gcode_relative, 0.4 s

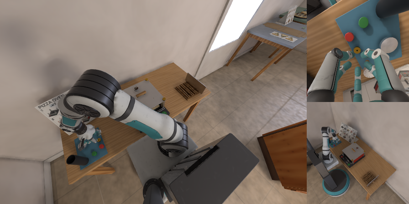R 400 403 94, 0 0 -100, 97 23 0, 36, tips 0 -27 146, 24 -8 146, 15 21 146, -15 21 146, -25 -8 146. Base. Camera 2 152 844, 47 -30 -83, -53 -85 0

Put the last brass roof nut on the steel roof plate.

G91 G1 X-1.6 Y0.1 Z-7.9 A-0.1 B0.1 C1.0 S37.8
